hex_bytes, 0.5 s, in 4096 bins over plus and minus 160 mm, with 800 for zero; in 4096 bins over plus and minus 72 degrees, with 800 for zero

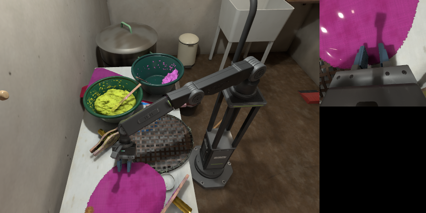R -149 817 363, -2 75 -66, -100 0 3, 30. Camera 1599, 1 75 66, 100 -1 0

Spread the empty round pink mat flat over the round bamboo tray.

8078057F8800800800FFF
